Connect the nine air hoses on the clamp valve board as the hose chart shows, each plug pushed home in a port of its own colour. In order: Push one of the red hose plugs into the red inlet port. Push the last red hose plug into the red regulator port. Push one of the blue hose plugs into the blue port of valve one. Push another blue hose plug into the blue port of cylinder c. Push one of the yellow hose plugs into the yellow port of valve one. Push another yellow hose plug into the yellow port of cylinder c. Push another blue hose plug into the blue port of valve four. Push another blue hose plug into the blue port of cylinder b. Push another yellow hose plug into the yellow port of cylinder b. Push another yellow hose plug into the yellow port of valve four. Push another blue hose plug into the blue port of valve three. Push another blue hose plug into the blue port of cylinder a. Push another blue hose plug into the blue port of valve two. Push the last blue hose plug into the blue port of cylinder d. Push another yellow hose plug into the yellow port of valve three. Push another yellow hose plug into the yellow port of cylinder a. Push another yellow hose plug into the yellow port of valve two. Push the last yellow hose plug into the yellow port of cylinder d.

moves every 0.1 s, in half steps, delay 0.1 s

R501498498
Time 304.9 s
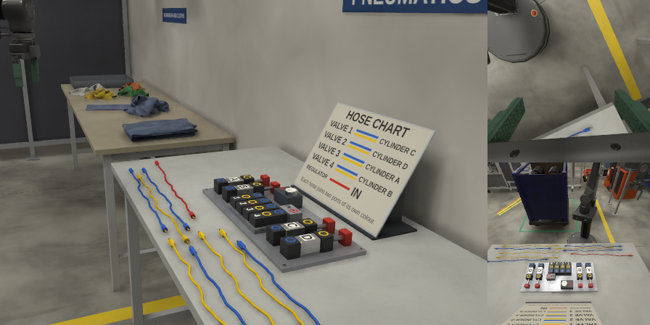C517 R324558646500600500501500600110e301480559

B502498502
B508494506
R501500496 B516489512
B525483518
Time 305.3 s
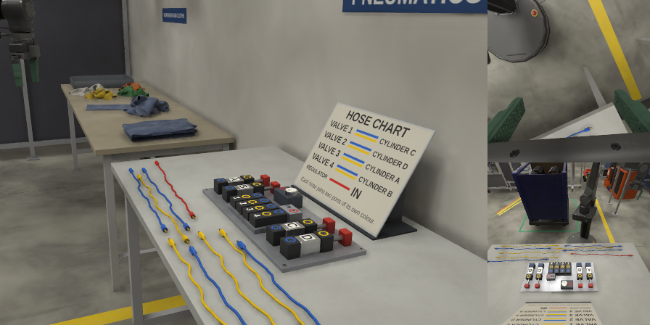C517 R325558644500600500499500600110e304480556

B533478524
B539474528
B544471532
B549468536
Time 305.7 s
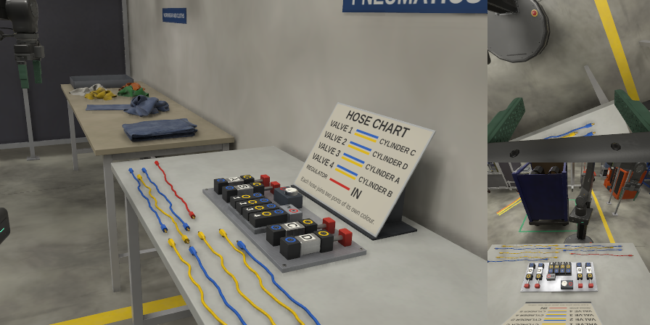C517 R333558636500600500490500600110e319480547

B553465539
B555463541
B557463542
B557463541
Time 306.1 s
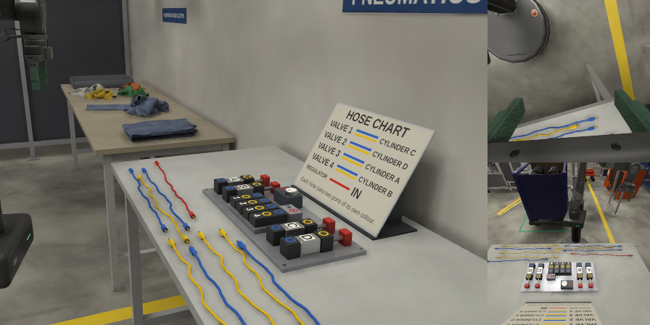C517 R345558626500600500478500598110e342480536

B555464540
B552466538
B548469536
B543471532
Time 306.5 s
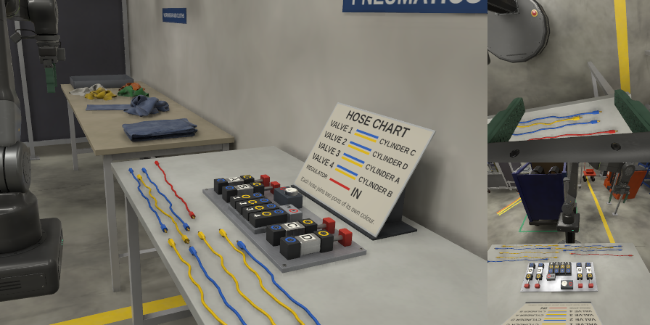C517 R357558618500600500467500594110e365480528

B537475527
B530479522
B523485517
B515490511
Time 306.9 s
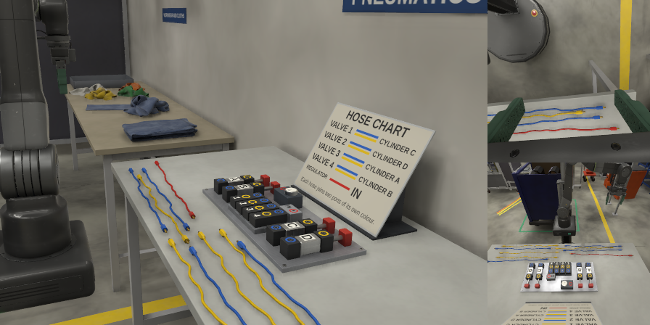C517 R366558614500600500460500592110e379480525

B507495505
hold
hold
hold
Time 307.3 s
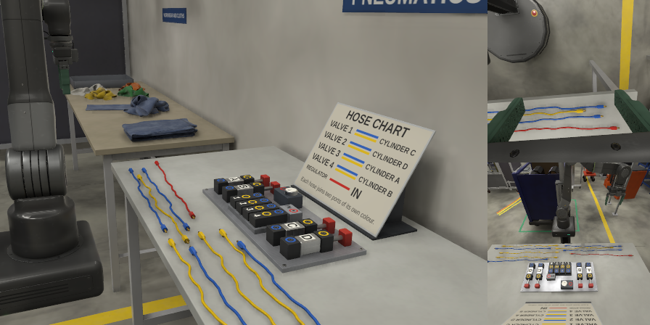C517 R366558614500600500459500591110e381480524

hold
hold
R501502498
R501512498e500512500
R501522498e500526500
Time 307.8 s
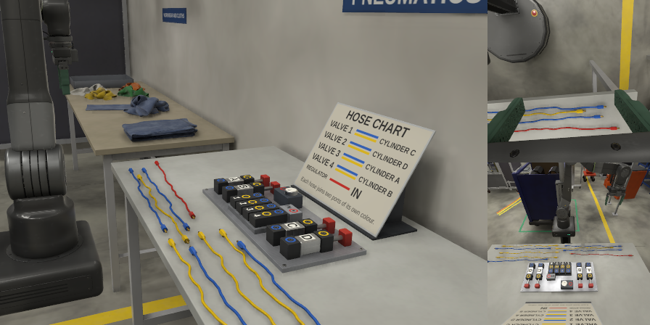C517 R366560613500600500459500591110e381481524

R502530500e500536500
R502538500e500540500
R501548498e500542502
R501552498e499542502
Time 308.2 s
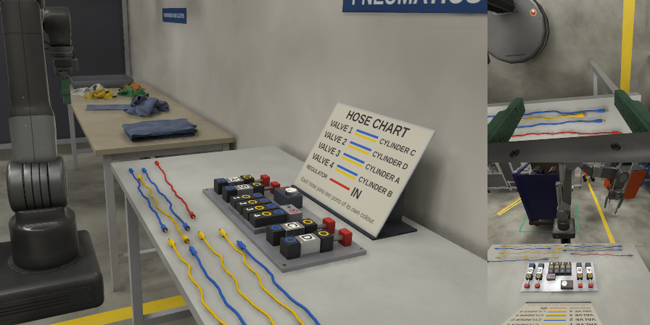C517 R366569613500600500459500591110e381489524

R501546498e500542502
R501542498e500542500
R501540498e500542500
R502538500e500542500
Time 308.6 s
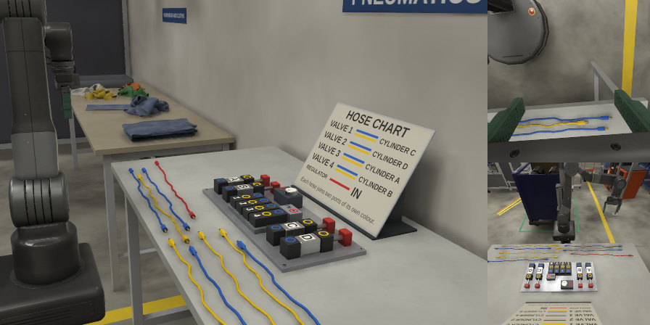C517 R366579613500600500459500591110e381498525

R502538500e500542500
R501542498e500542500
R501542498e500542500
R501542498e500542500
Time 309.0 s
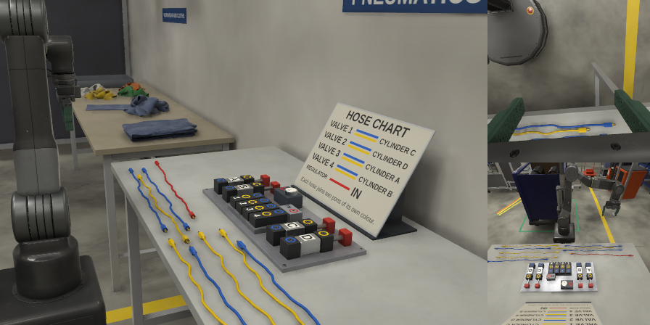C517 R366588613500600500459500591110e381508525

R501538498e500542500
R502538500e500542500
R502540500e500542500
R501544498e500542502
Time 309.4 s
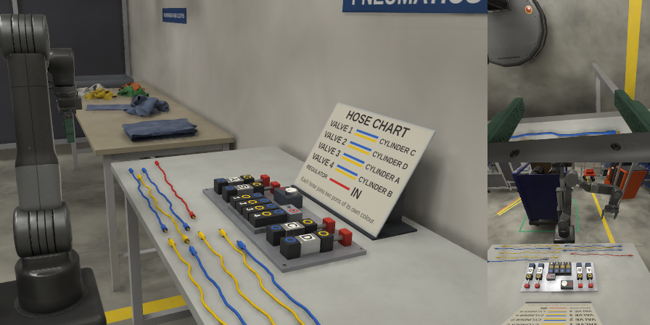C517 R366597614500600500459500591110e381517525

R501540498e500542500
R501540498e500542500
R502540500e500542500
R502540500e500542500
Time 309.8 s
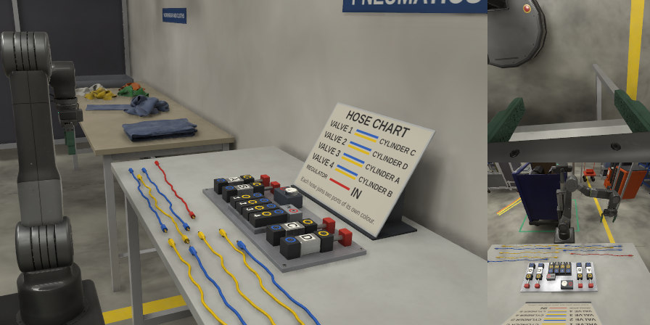C517 R366606613500600500459500591110e381526525

R501538498e500542500
R501534498e500542500
R500526500e500538498
R500516500e500524500
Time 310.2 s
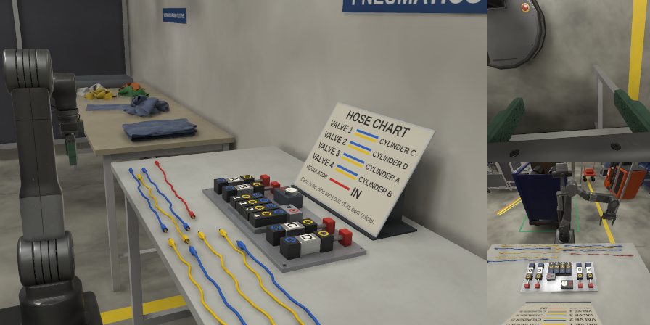C517 R366614614500600500459500591110e381535524

hold
R501500498
hold
hold
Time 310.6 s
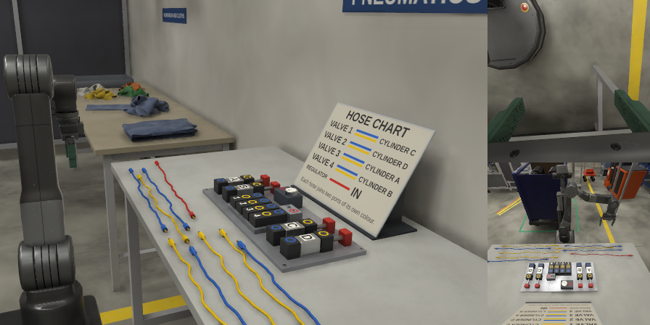C517 R366615613500600500459500591110e381536524

R516488492498496500460
R533478483495490503460
R554482476489480505460
R567492471485472506500
R574500467481468507500
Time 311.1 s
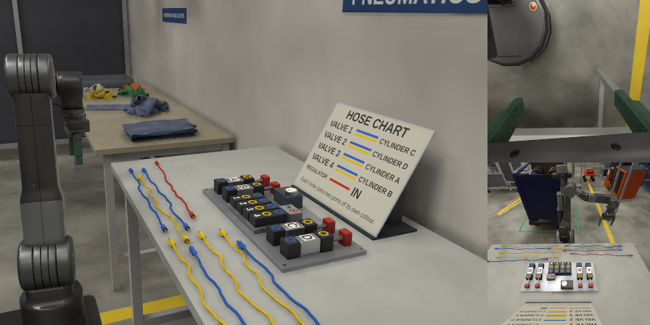C517 R375611610498600494449504586102e384536522

R576504466481468507460
R574508467481468507460
R574508465481468507473
R576508464481468507500
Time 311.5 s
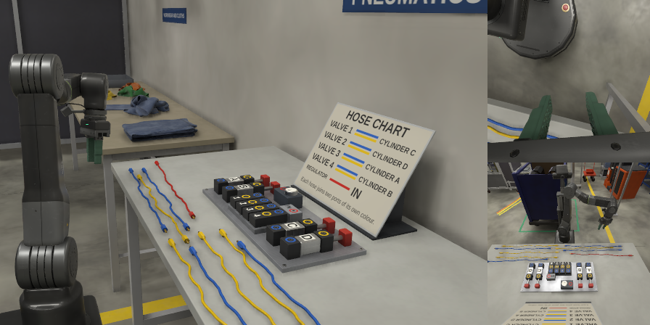C517 R391612603495598479429511570024e386536525

R576508466481468507500
R574508467483468506500
R574508467483468506500
R574508465481468507500
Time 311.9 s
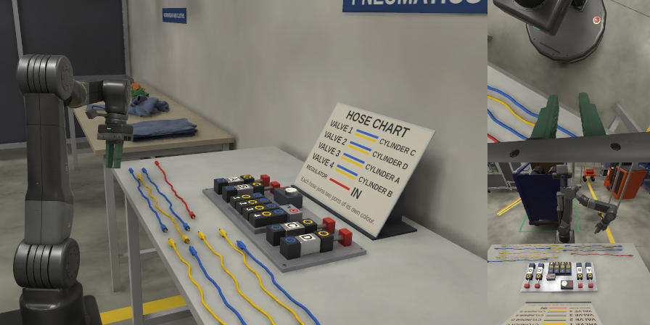C517 R407614596496594466414514549024e390537529

R574506467481468505500
R574506467481466505500
R574506465483466506500
R576504464483468506500
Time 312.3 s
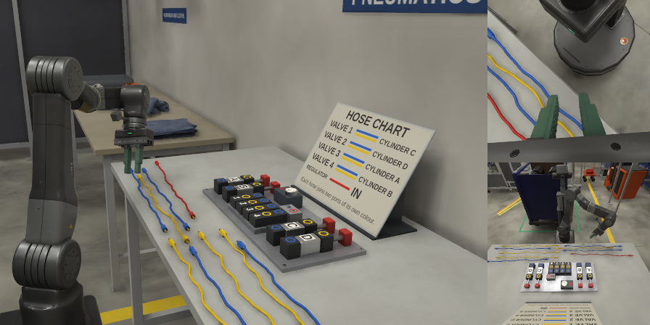C517 R424616589502588452404515524024e393538533

R576504466483468504500
R574504467481466505500
R572506467481466507500
R574506467483468506500
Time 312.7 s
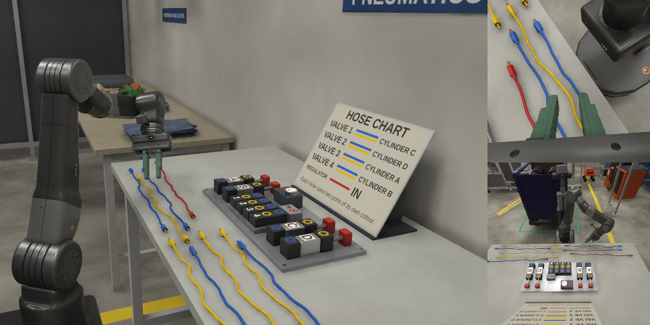C517 R440617582510581442401510498024e398540537

R574508467483468506500
R570512468481466505500
R563518472483468504500
R544522479488476503500
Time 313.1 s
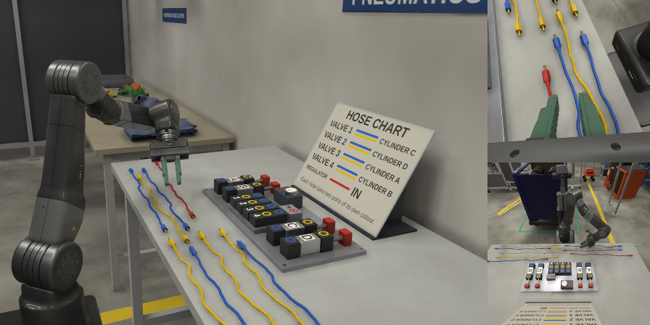C517 R456619575521573435404503473024e402541540

R528524487494486501500
R513516495498492500500
hold
hold
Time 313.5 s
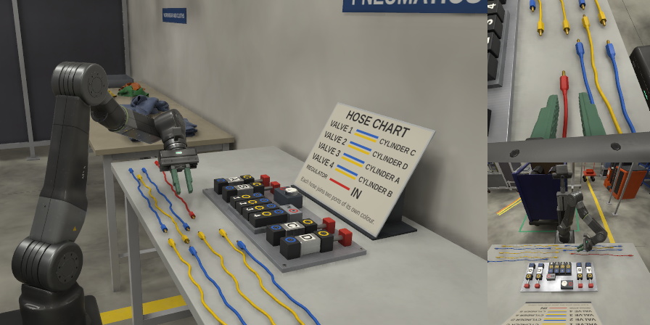C517 R461623573525571434407500463024e403542541

hold
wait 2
R499498496
hold
hold
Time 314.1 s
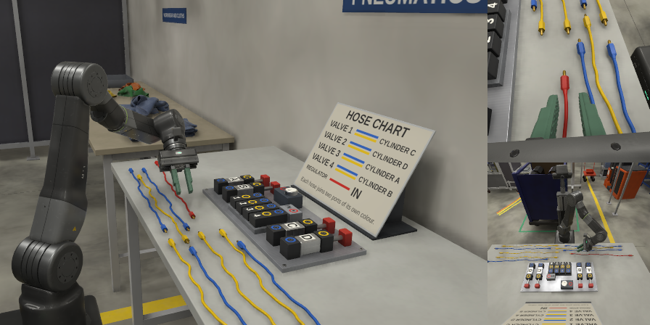C517 R461623572526571435407500463024e403541541

hold
R508510483
R518522466498502499500
R523526461
R524528463
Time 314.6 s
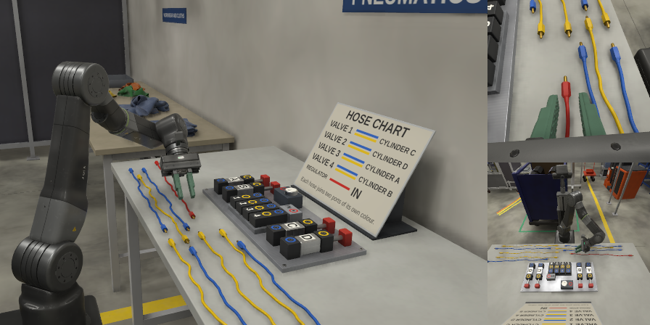C517 R464627567525570433407500464024e405542540

R518530466
R512532472
R504530484
R500526494
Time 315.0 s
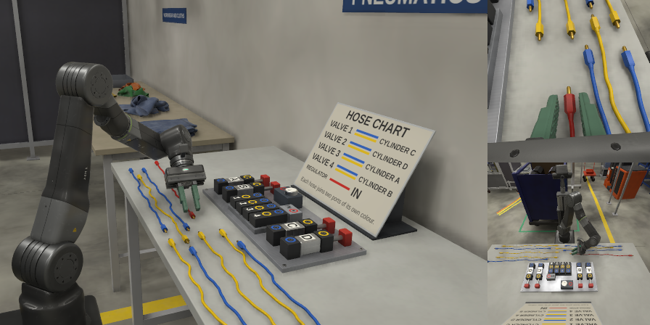C517 R467634562525570433407500464024e407542540

R500516498
hold
hold
R500504498500500500476
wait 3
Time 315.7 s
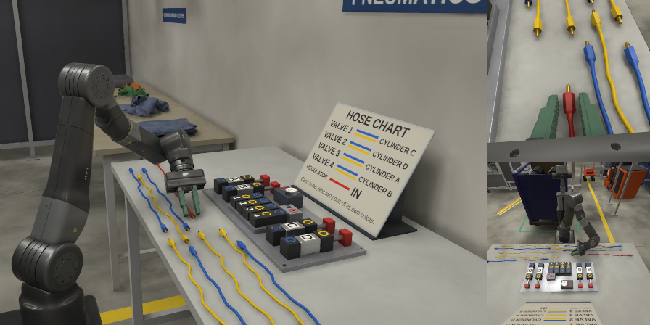C517 R467636562526570433407500464024e407542541

hold
R500504498
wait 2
R509486496510504498500
R518468491517510496500
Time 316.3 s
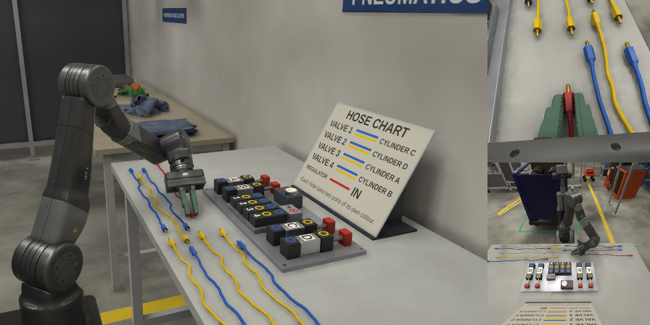C517 R467636562526570433407500464013e407542540

R528460487525516494500
R535464485529520491500
R541468483531520490500
R543472483530520488500
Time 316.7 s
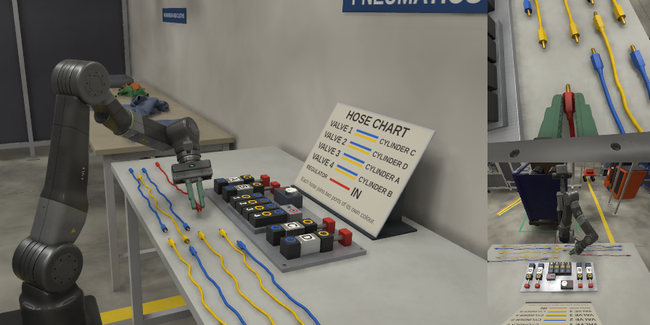C517 R474628559522581445403512478013e406539530

R543476483532520488500
R543478483532520490500
R545480482532520490500
R548480484532520488500
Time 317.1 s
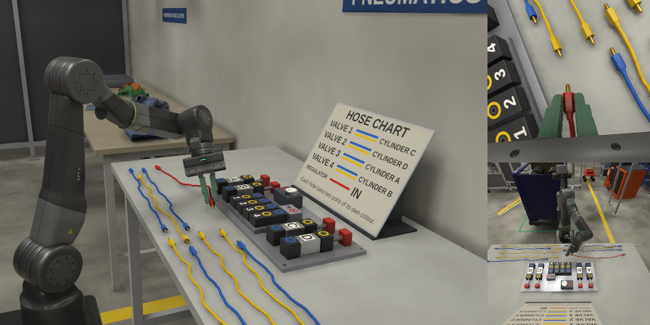C517 R484623556521590463403522497013e405537523

R546482484530520488500
R546484484531520490500
R548486484532520490500
R548486484532520490500
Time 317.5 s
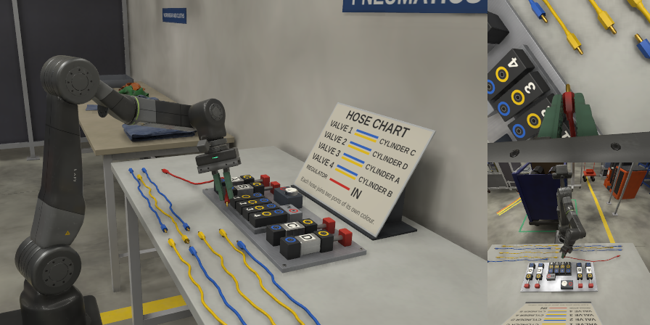C517 R495619553524595481406528519013e405536518

R548486486530520488500
R548486486530520488500
R548488486532520490500
R548488486532520490500
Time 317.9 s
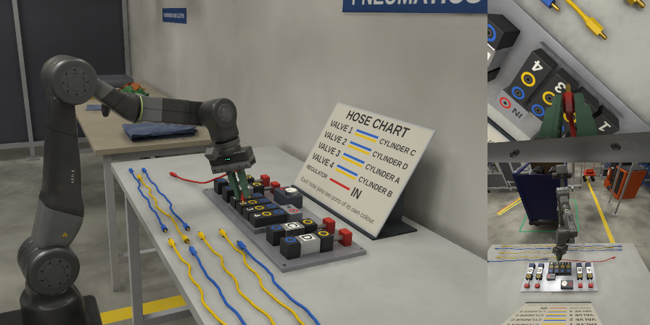C517 R505617550530595500412528540013e406536515

R548490486532522490500
R548492488532522488500
R548492488530520488500
R548492488531520490500
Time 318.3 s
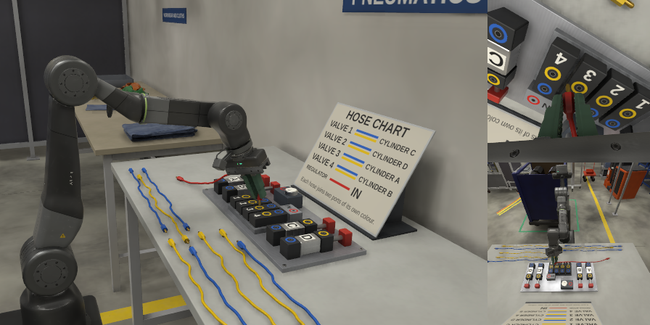C517 R517615547539590517423522559013e408536513

R549496490532520490500
R549500492532520488500
R550502496530520488500
R549504498531520490500
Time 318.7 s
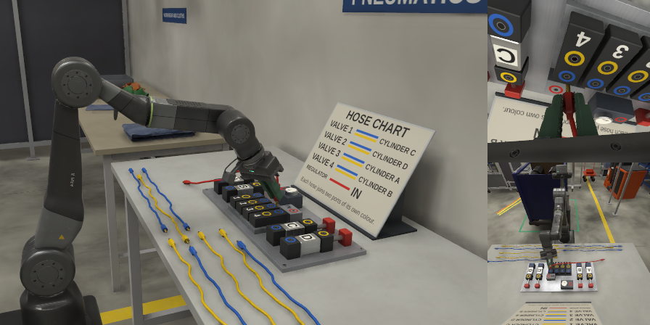C517 R528615545550581531434512575013e413537512

R542510502527516491500
R532512504519512493500
R516506504511508495500
hold
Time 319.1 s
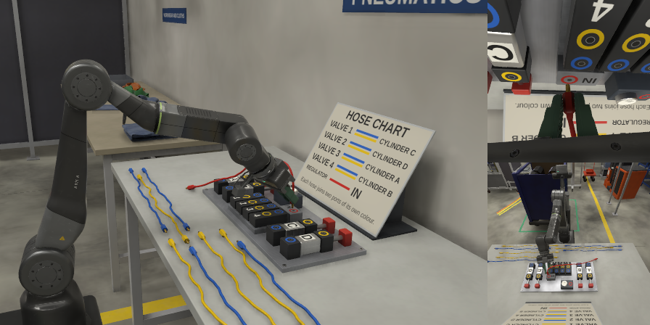C517 R537617545558572538444501583013e417538512

R498498500500500500500
hold
hold
R498498499
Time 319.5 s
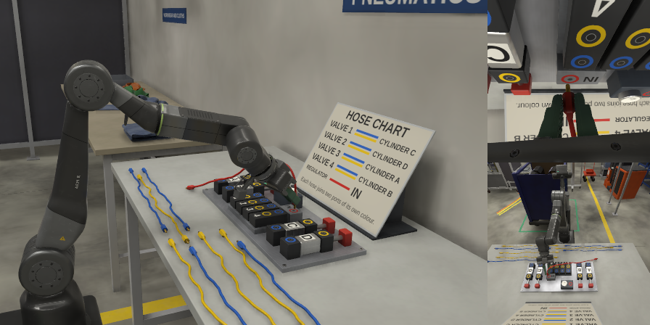C517 R537617546558572538444501583013e417538513

hold
hold
R496496501
hold
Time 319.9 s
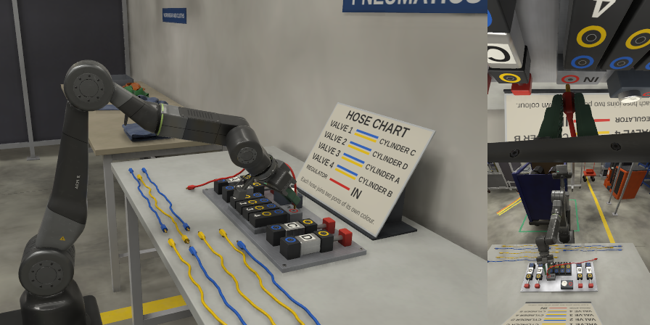C517 R537617545558572538444501583013e417538512

hold
hold
hold
R496502501502500501500
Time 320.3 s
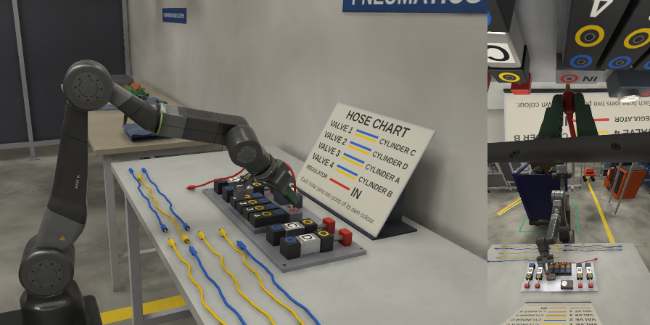C517 R536617546558572538444501583013e417538512

R497506503505502503500
R497506503
R498506500
R498510499
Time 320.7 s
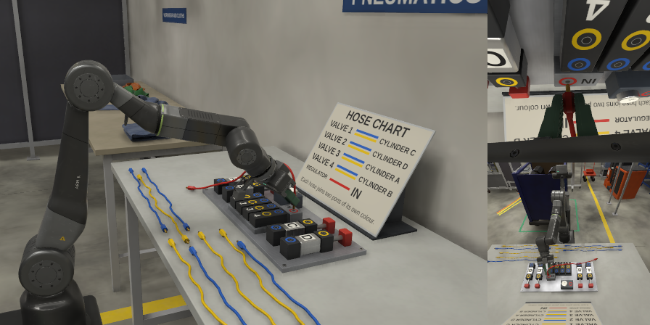C517 R536618546558572539445499583013e418538513

R498514499
R498516500
R498518500
R498520500
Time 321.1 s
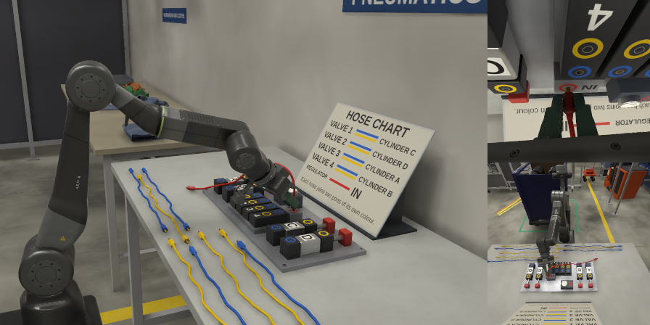C517 R536621546558571540445499583013e419539513

R498524500
R498522500
R498516499
hold
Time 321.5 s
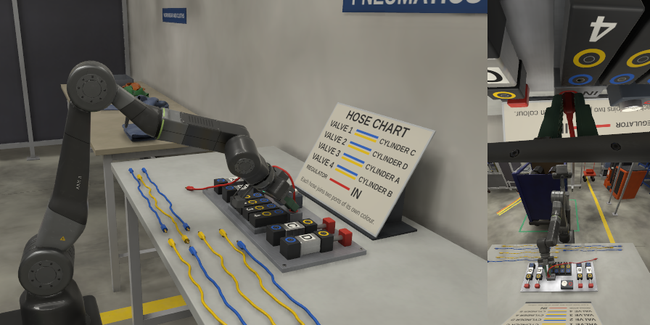C517 R536622546559570540445499583013e419539513

hold
R498506499
R498498499
hold
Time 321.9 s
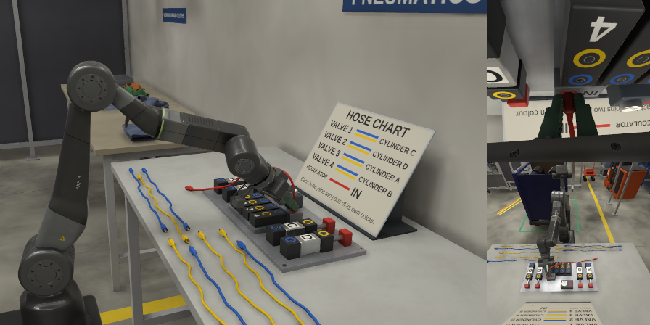C517 R536622546558571540445499583013e419539513

hold
R498496499500500500514
R498496499500500500510
hold
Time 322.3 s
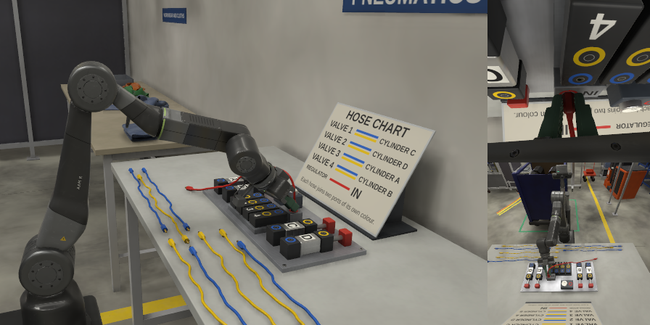C517 R536622546558571540445499583017e419539513

hold
R496498499
R483488492499502504500
R469476483501506510500
